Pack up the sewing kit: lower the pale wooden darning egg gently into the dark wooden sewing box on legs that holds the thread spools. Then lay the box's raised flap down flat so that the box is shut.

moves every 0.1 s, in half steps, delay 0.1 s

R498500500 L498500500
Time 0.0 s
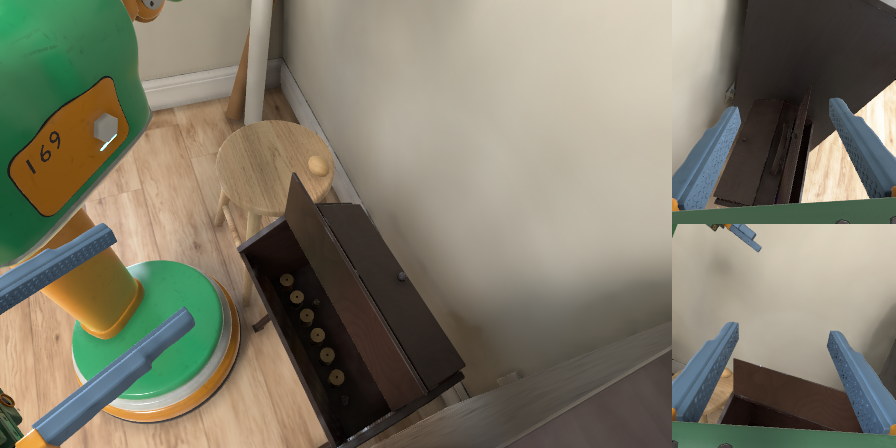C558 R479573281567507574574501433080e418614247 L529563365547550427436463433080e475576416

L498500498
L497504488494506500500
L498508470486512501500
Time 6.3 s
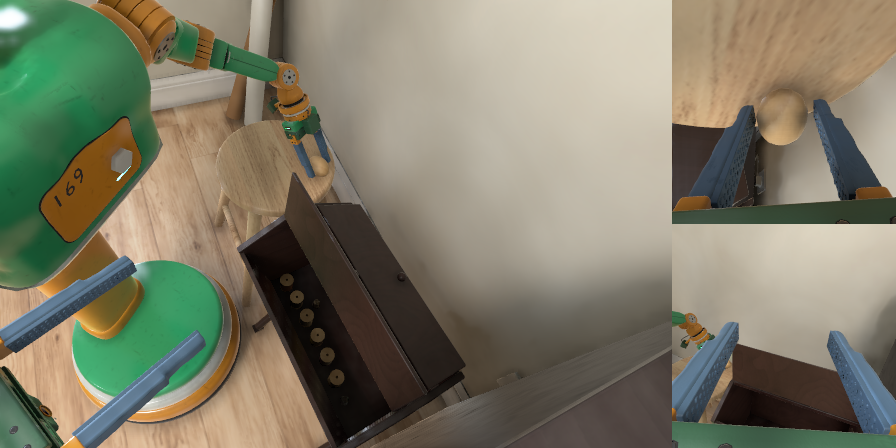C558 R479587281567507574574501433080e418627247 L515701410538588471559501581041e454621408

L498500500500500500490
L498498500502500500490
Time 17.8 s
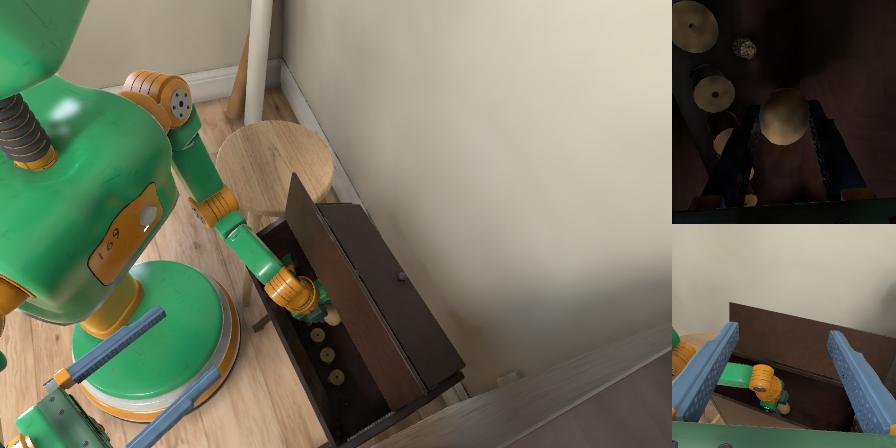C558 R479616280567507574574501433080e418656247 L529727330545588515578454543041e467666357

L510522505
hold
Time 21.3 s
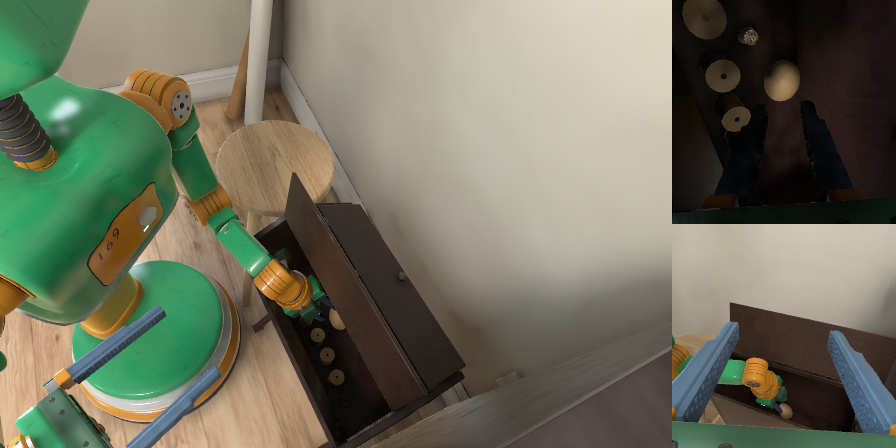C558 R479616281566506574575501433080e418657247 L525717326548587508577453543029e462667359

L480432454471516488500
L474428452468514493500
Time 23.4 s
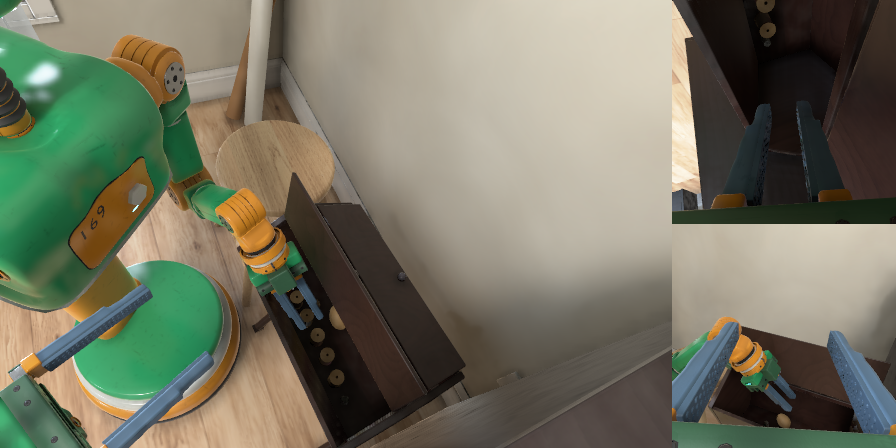C558 R479600280567507574574501433080e418641245 L513674307547581465584472547022e457654359

R500458504e500458502 L500458502e500458500
R500460502e500458502 L500458502e498458502
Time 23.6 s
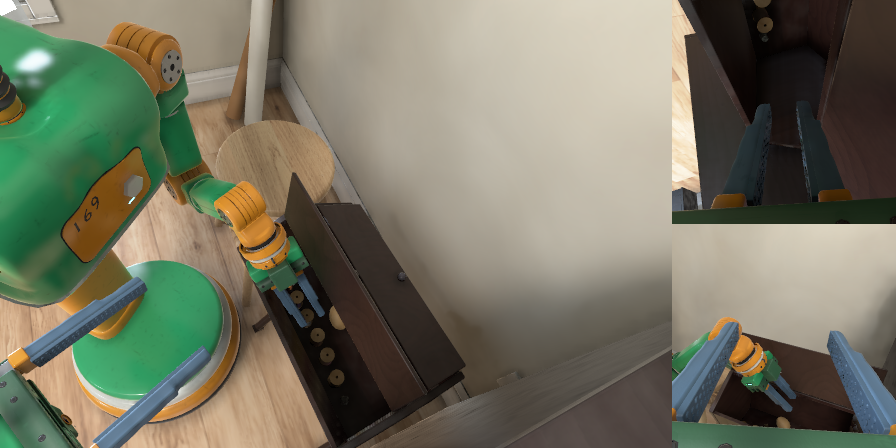C558 R479595280567507574574501433080e418637245 L514670307547581465584472547022e457649359

R500458502e500458502 L500458502e500456502
R498456502e500456500 L500456500e500456500
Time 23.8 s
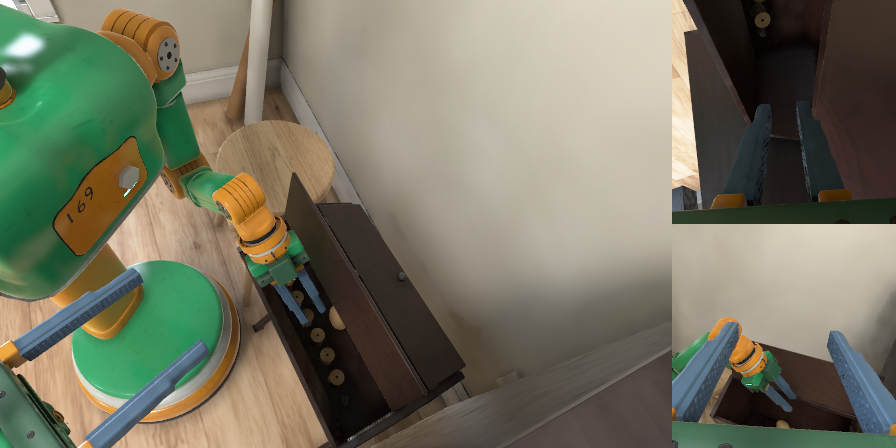C558 R479590280566507574575501433080e418630246 L514664307547581465584472547022e457643359

R498454502e500454498 L500454500e500456500
R498458502e500458502 L498458502e498458502
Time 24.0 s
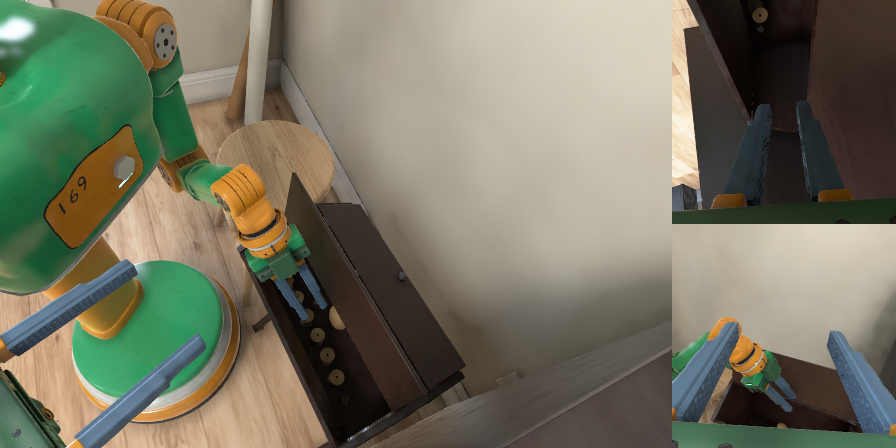C558 R479586281566506574575501433080e418628246 L514661307547581465584472547022e457640359

R500464502e497462508 L498464502e496458506
R500478504e495474510 L500478502e494468506
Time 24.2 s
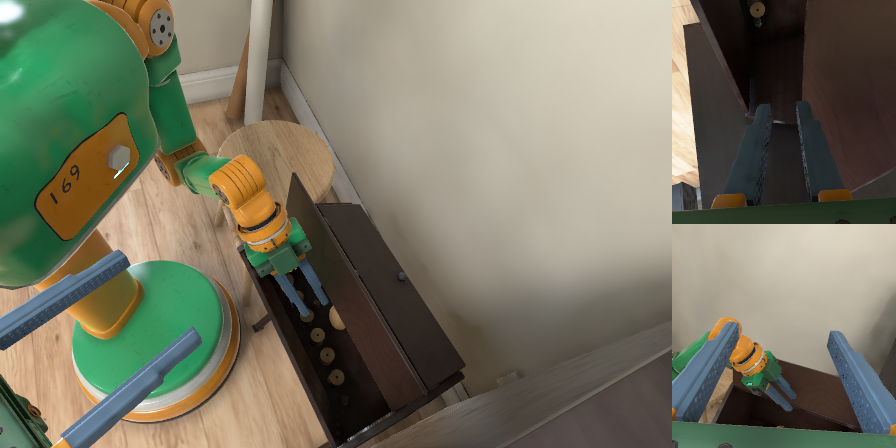C558 R479582280566507574574501433080e418623246 L514656307547581465584472547022e457636359

hold
hold
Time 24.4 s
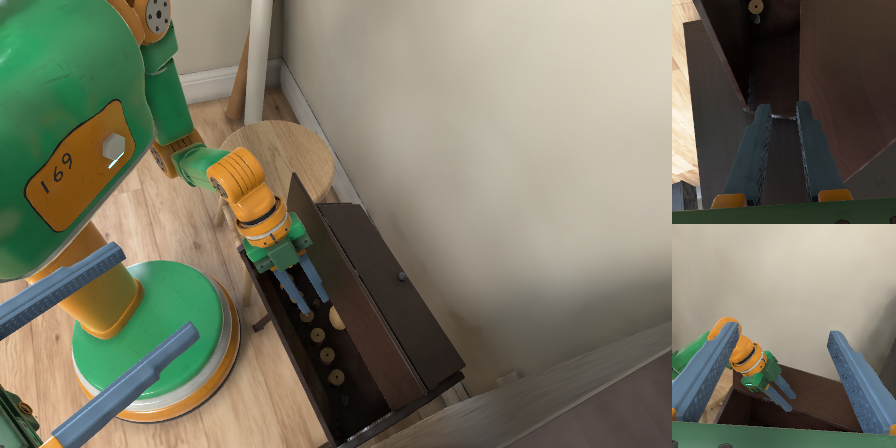C558 R479580281567506574575501433080e418620247 L514654307547581465584472547022e457632359

hold
hold
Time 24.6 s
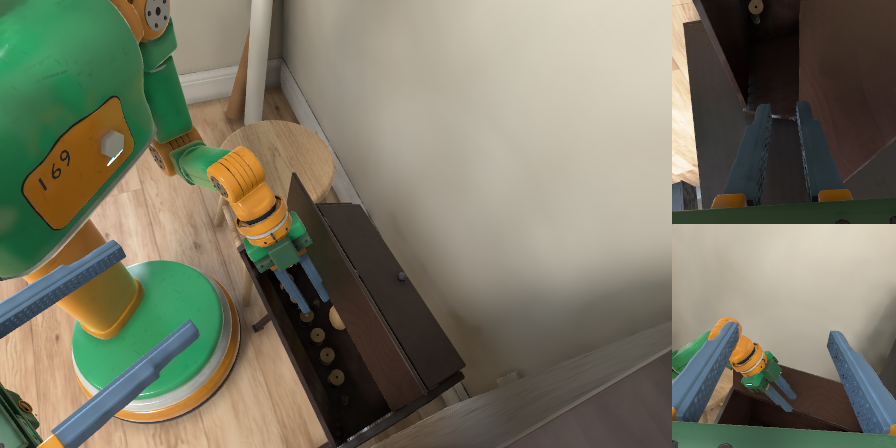C558 R479580281567506574574501433080e417620247 L514654307547581465584472547022e456632360

R507510507490496499500 L485508507498506506503
R517522511482494497496 L471520516495512512507
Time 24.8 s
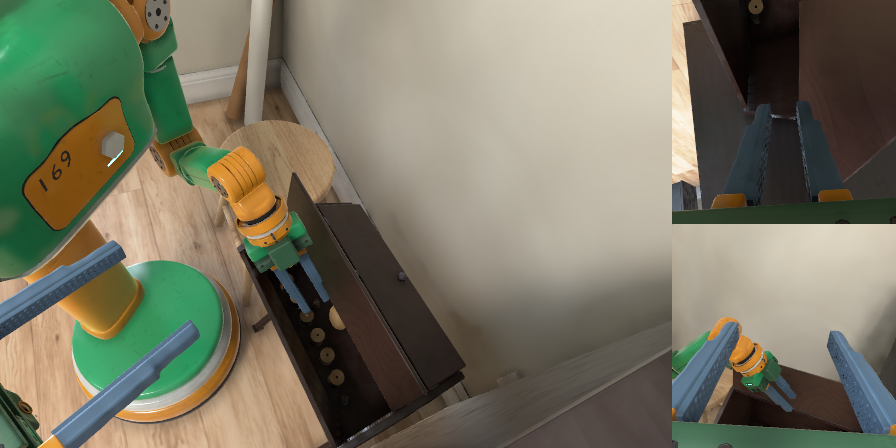C558 R479579281567507574574501433080e417620247 L514654307547581465584472547022e457632360

R525532518474490496500 L460532523495516518500
R530538520468488495495 L452540526494518522505
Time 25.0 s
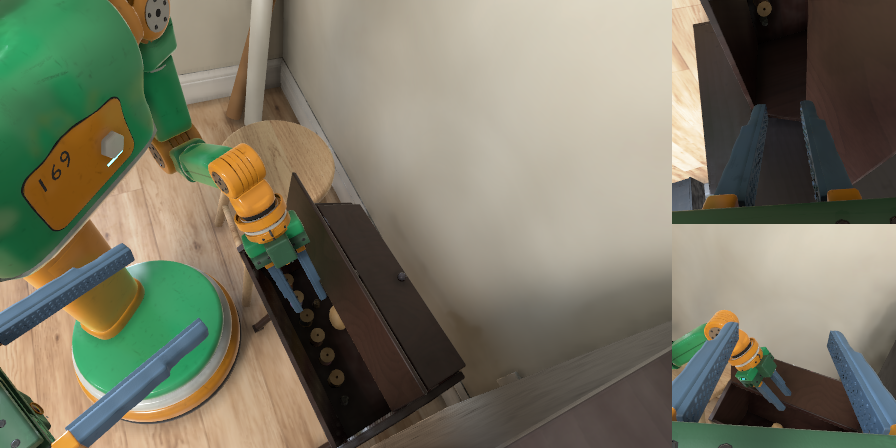C558 R481582281565510575576496435078e419619246 L511656308542582462587476544029e455632362

R533542519464488495500 L445542532494520526500
R533542517464488495500 L441542535494522526506
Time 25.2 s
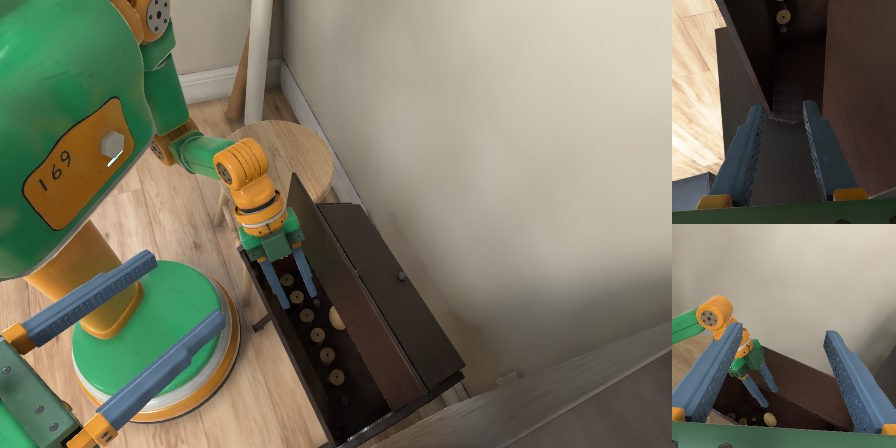C558 R484586283561518577579488440073e421618244 L506660311533584458591483538034e453632367

R531542517464488495500 L439540539494520528500
R533540517464488495496 L436540545494518530507
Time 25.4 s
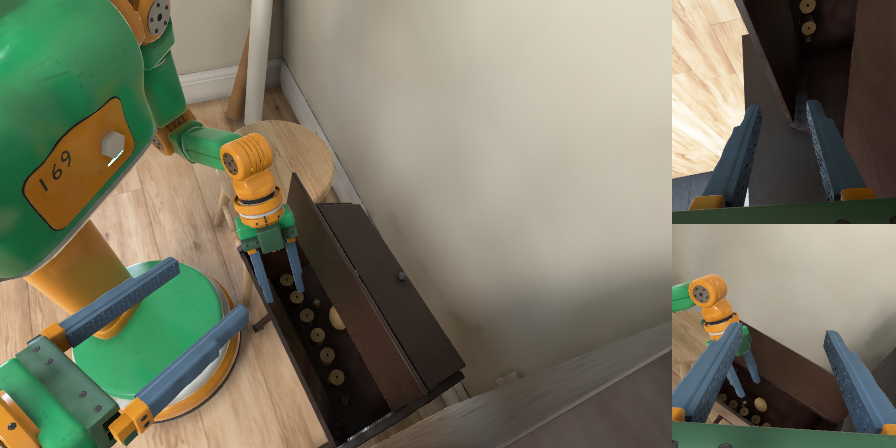C558 R488590285558526577581480445073e424616243 L500664314522586453595493532040e451632372

R533540517464490495500 L431538555496514530500
R533540517464490495500 L429536563498512530511e468484548
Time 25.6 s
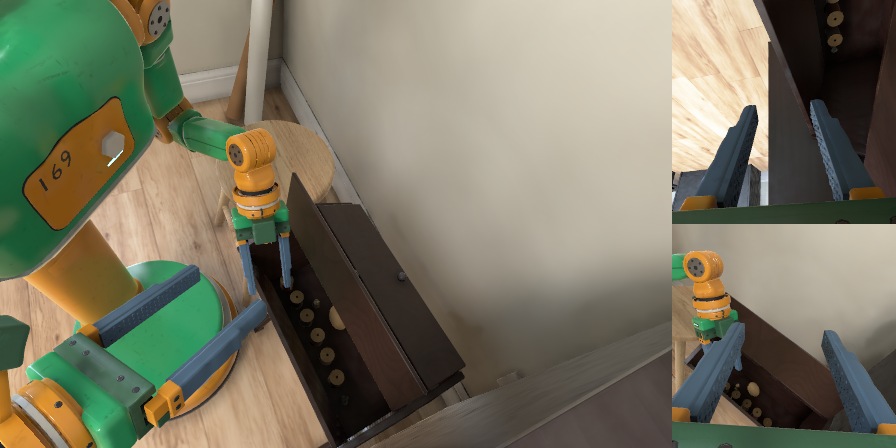C558 R491594287555535576583472453069e428614241 L493668319510586450597504525047e448631378

R531540515464488493500 L428530570498506530500e464480545
R533540515464488493495 L430526579500502530511e462476547
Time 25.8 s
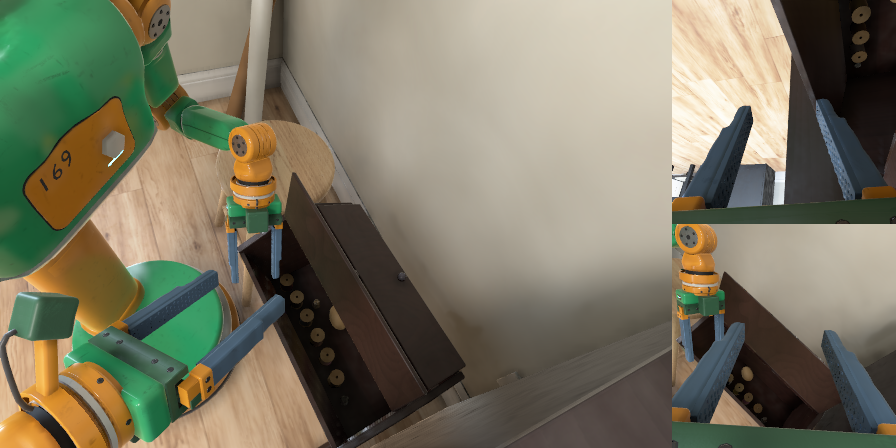C558 R495598289553543573585465460069e432612240 L486672325499586448597514521058e445629383

R533540515464488495500 L433518581504498528500e462470545
R533540515464488495500 L437512581506494525507e461466541
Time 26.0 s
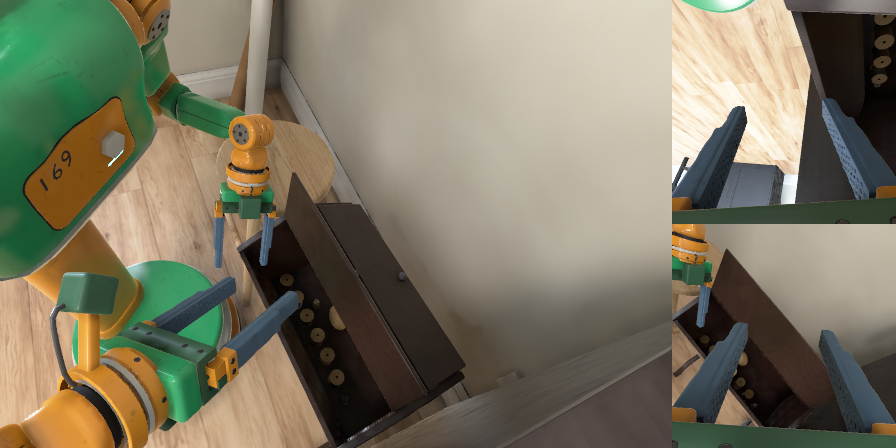C558 R498603290550551570586459469064e436610241 L479674333490585448595524521069e440627388

R535540513464488493500 L446506576506490521500
R535540513464490493495 L455502567507490517504
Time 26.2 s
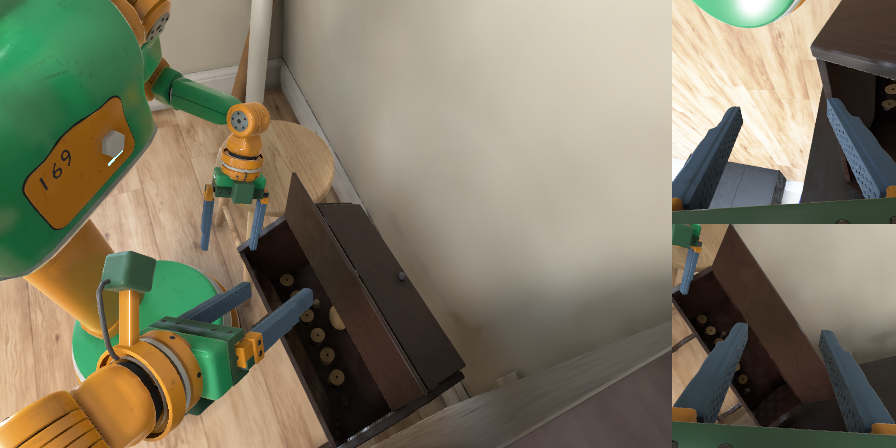C558 R502607292547559565586455478064e441609242 L472675342483584448592532523076e436623393

R535538513464488493500 L468500552507492515500
R535538513464488493500 L477500536507492511500
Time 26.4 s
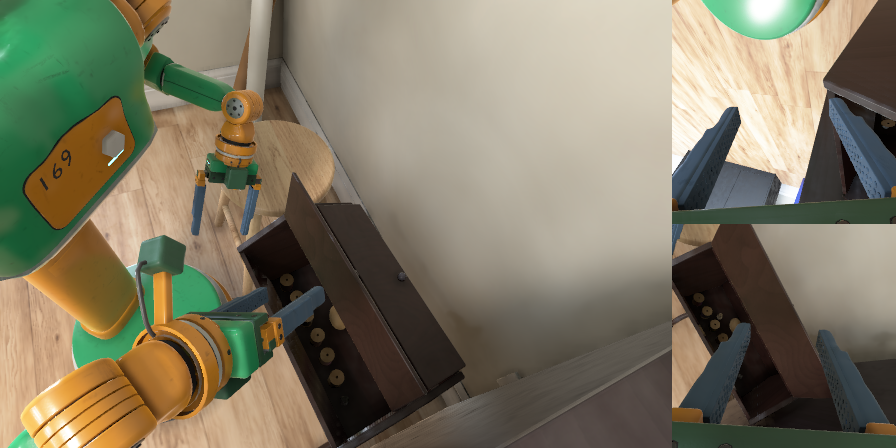C558 R506611293546566559586451488059e445607243 L467675349481584449589537527080e432619396

R535538513466488493500 L486500519
R535538513466488493496 L493500507
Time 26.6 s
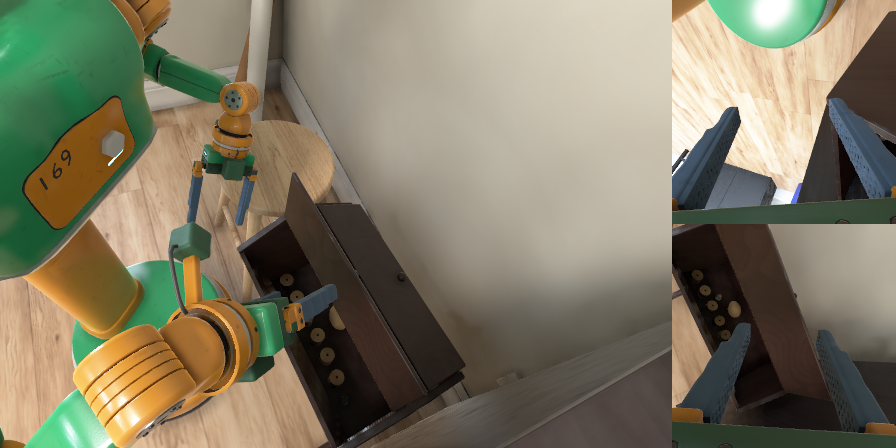C558 R511616295544574551585448501059e452605246 L465675353479584450586540531080e430617398

R537538513464488493500
R537538513464488493497
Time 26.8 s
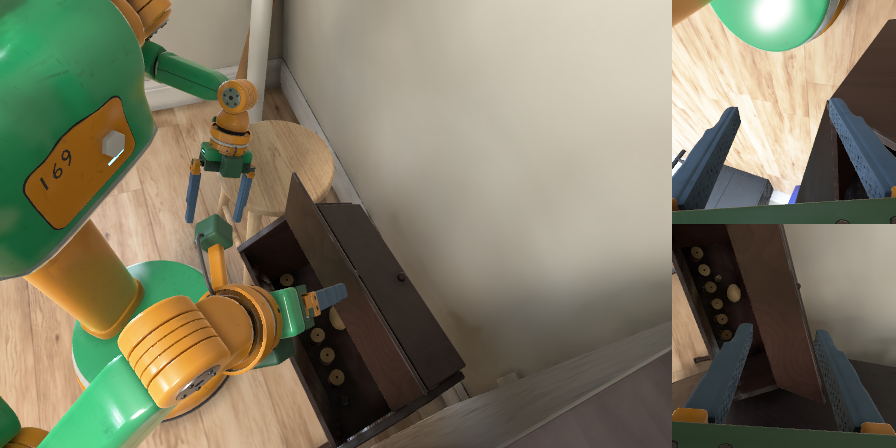C558 R514620296544577546585447509055e454604247 L464675354479584451586540532080e429617398

R537536513465488491500
R535534513467488491500
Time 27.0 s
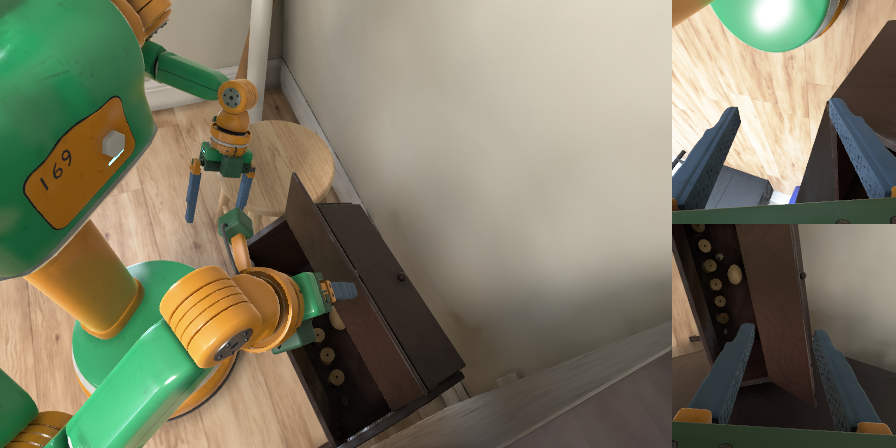C558 R518624298543582537583448519052e458603251 L464675354479584451586540532080e430617398

R533530511468490493500
R529526508472490494500
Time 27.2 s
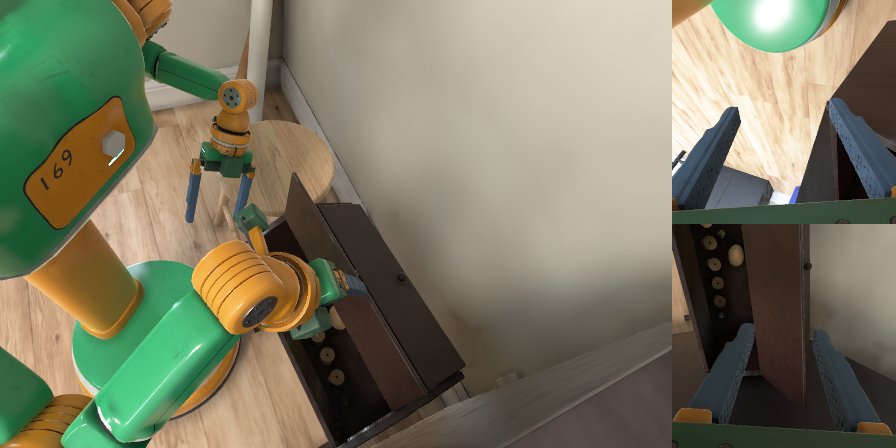C558 R522628299544585529581449529052e461601254 L464675354478584451586540532080e430617398

R521520508480492494500
R514514505486494497497
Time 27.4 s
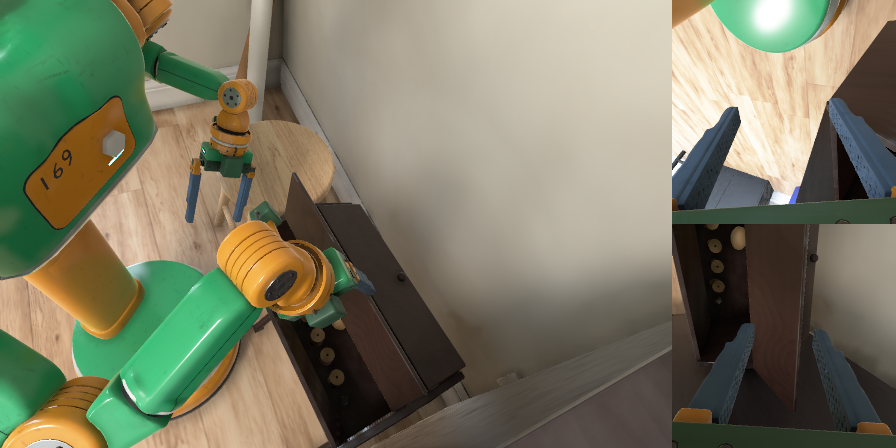C558 R526631300544587521578451539052e464600258 L464675354478584451586540532080e430617398

R508506503492498497500
hold
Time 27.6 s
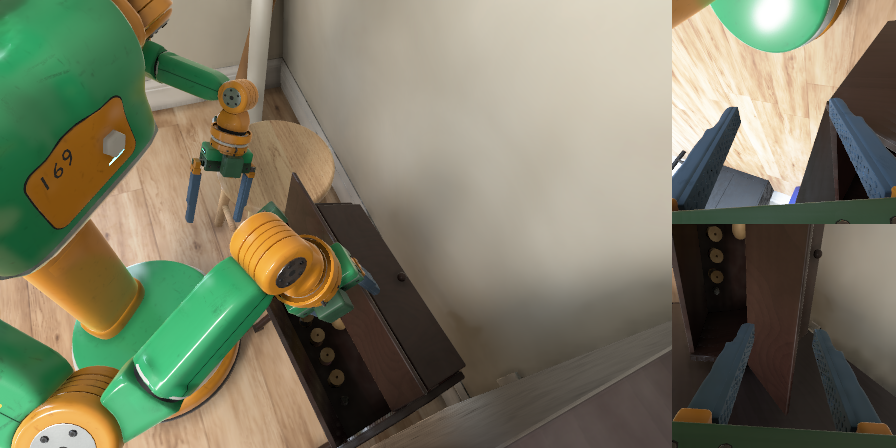C558 R527633301544588518577453542049e465599260 L464675354478584451586540532080e430617398

hold
hold
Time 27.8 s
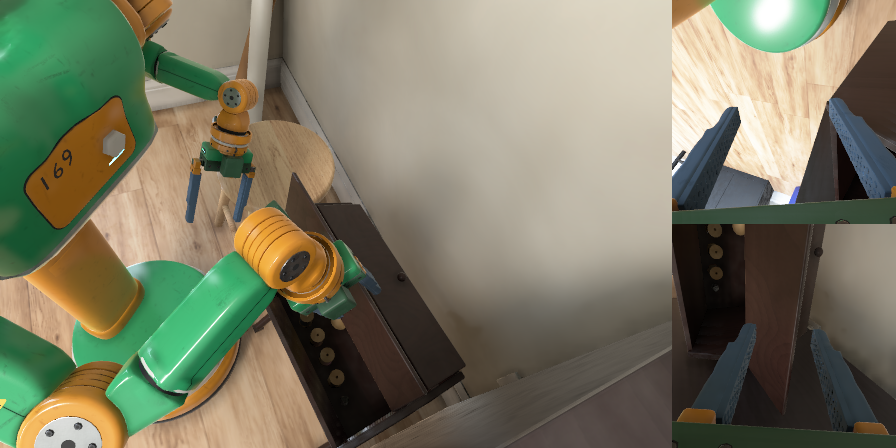C558 R527633301545588517577453542049e465599260 L464675354478584451586540532080e430617398

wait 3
R496500498
L498500498
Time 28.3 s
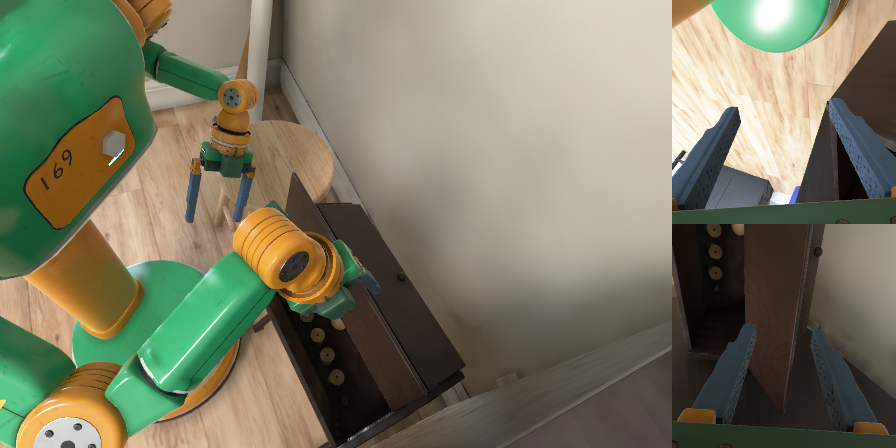C558 R527633301545588517577452542049e465599260 L464675354478584451586540532080e430617398

hold
hold
hold
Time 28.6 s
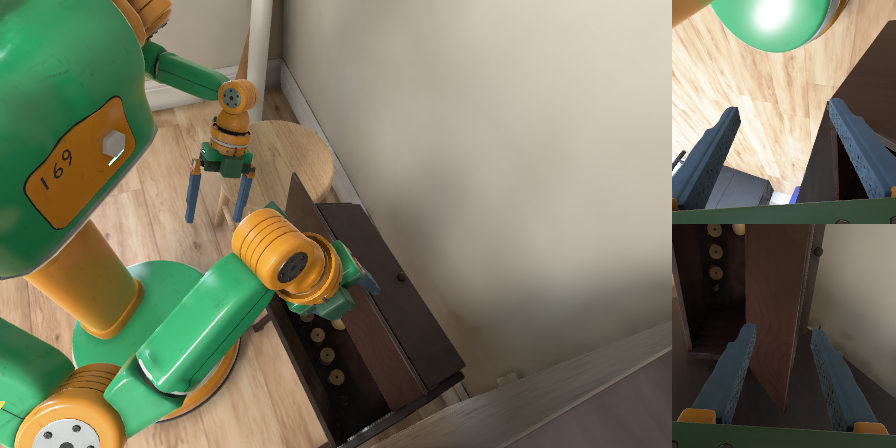C558 R527633301545588517577452542049e465599259 L464675354478584451586540532080e430617398

R510516503
R524532504
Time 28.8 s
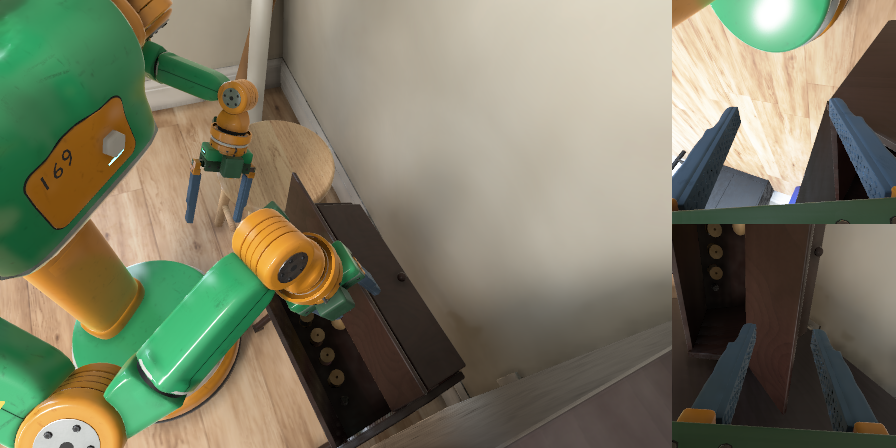C558 R527633301545588517577452542049e465599259 L464675354478584451586540532080e430617398

R530540504
R524540504502500496483
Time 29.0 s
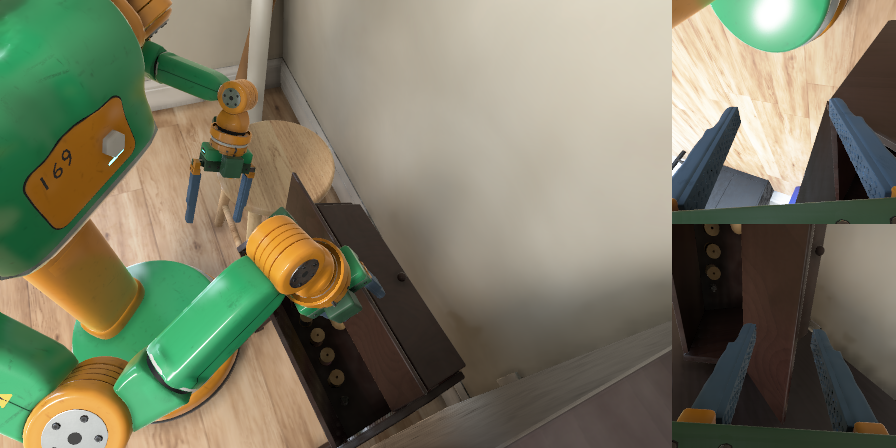C558 R531638302544588517577453542049e466600262 L464675354478584451586540532080e430617398

R500528494507498489500
R475514484511498483495 L498500498
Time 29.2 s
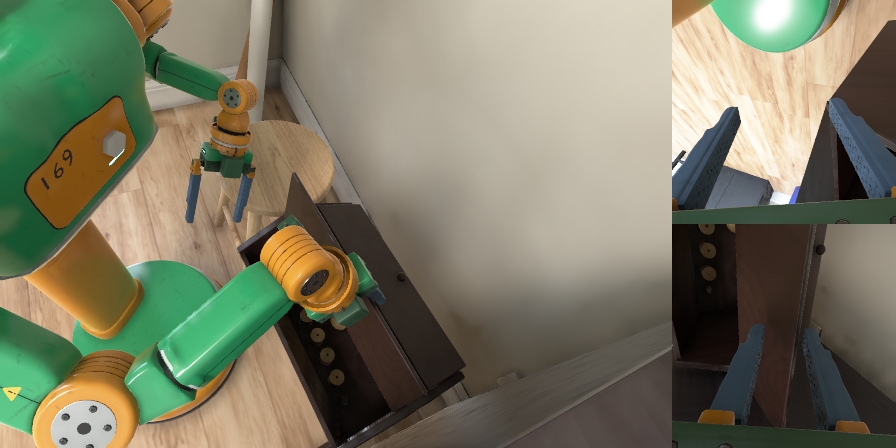C558 R533641302546587518577451542032e466601262 L464675354478584451586540532080e430617398

R456512474514498479500e432550444
R448522472516498479500
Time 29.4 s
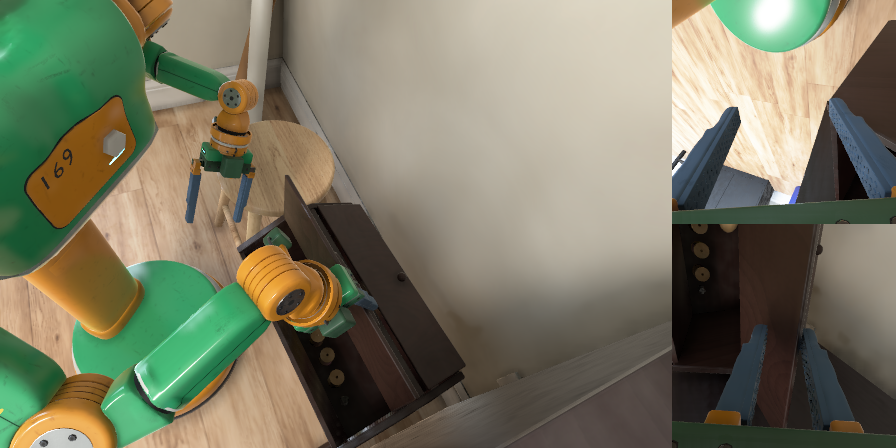C558 R530642300552583522573444540029e461605258 L464675353478584451586540532080e430617398

R446532472516498479500
R448538476516498477516
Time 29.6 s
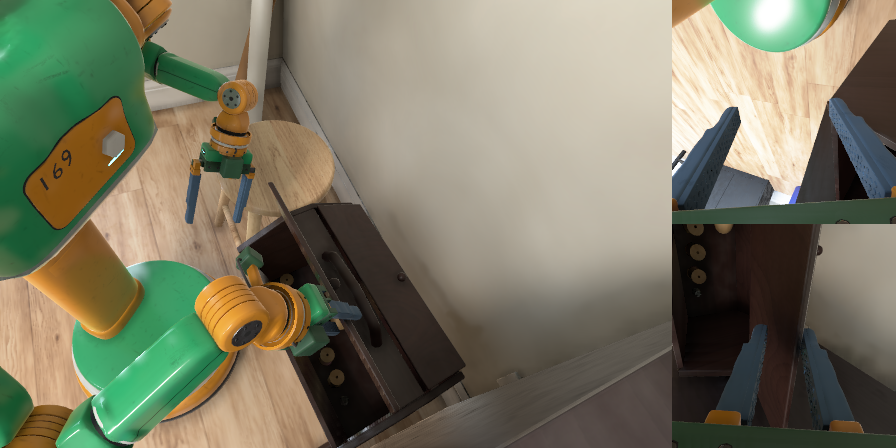C558 R524645297558577527567436537029e453610252 L464675353478584451586540532080e430617398

R456544478516498477500
R461552483518498475530
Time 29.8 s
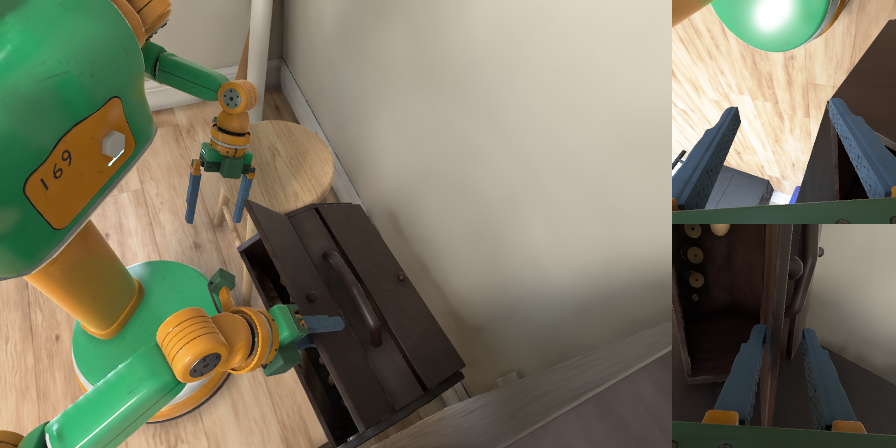C558 R519649294565570531561428534042e442614247 L464675353478584451586540532080e430617398

R469558487518498475500
R477562490516496477513
